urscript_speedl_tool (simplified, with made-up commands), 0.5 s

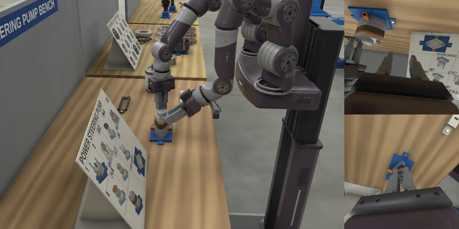R -28 626 1269, 0 100 -1, 85 0 52, 15. L 9 581 1093, -75 65 15, -20 0 -98, 45. Base. Camera 729, 1 46 89, 100 -2 0

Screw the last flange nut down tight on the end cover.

right: speedl(in_tool([0.000, 0.000, 0.000, 0.00, 0.00, 0.01]), a=5)
right: rq_move(173)
left: speedl(in_tool([0.000, 0.000, 0.000, 0.00, 0.00, 0.00]), a=5)
left: rq_move(132)
set_base([0.000, 0.000, 0.000])
